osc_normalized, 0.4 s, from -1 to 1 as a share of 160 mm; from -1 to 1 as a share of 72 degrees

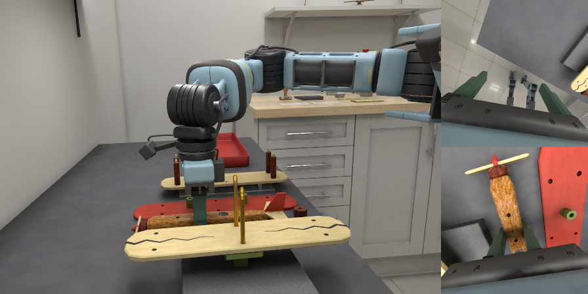R 545 -298 19, 0 0 -100, -25 -97 0, 34. L 444 169 202, 0 0 -100, 0 -100 0, 110. Base. Camera 713 254 288, -35 -91 -22, -93 36 -3

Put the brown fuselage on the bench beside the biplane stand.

[-0.001, 0.000, -0.004, 0.004, -0.005, 0.000, 0.13, 0.000, 0.000, 0.000, 0.000, 0.000, 0.000, -1.00, 0.000, 0.000, 0.000]
